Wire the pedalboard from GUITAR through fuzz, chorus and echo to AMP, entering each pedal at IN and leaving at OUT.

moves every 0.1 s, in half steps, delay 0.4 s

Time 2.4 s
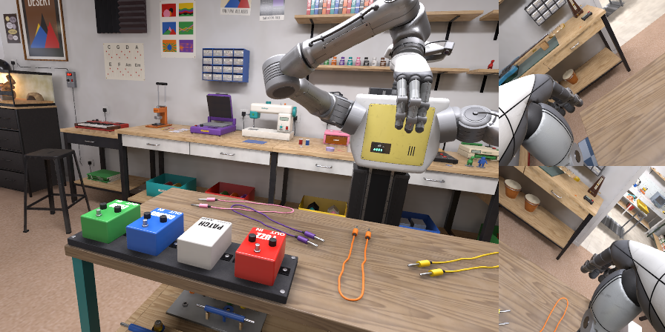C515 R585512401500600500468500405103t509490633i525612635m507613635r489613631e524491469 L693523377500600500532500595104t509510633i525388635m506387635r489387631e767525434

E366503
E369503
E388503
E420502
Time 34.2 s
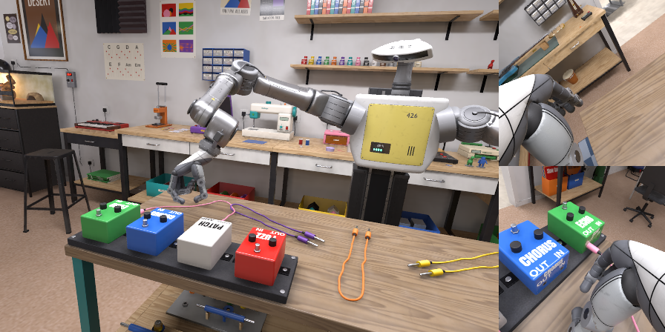C515 R467577432514594468401514496011t516531623i518571624m507547580r489544571e494491528 L693523377500600500532500595104t509510633i525388635m506387635r489387631e767525434

R636502500498458506500
R633502501498456506500e507490475
R631502500498458506500e507486468
R623502501496460505500e509492462
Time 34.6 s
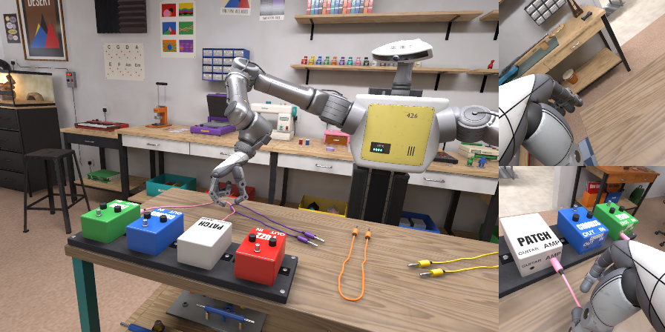C515 R495577432518594472406508467011t516531623i518571624m507547580r489544571e495488531 L693523377500600500532500595104t509510633i525388635m506387635r489387631e767525434

R612504502496466505500e506496462
R587510501496474502500e508500460
R560522498497482500500e508504460
R534528495500490500500
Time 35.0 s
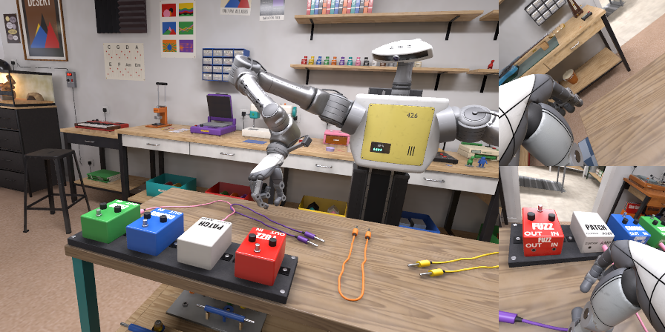C515 R523577432520595476420502440011t516531623i518571624m507547580r489544571e496486526 L693523377500600500532500595104t509510633i525388635m506387635r489387631e767525434

R518528496
R508520496
hold
hold
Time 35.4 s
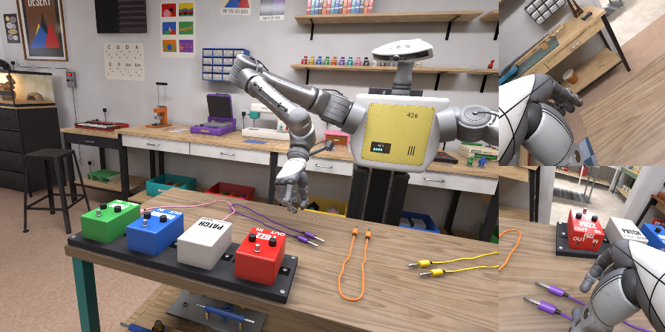C515 R540579431522595478432499427011t516531623i518571624m507547580r489544571e497487518 L693523377500600500532500595104t509510633i525388635m506387635r489387631e767525434

hold
hold
hold
R498502503
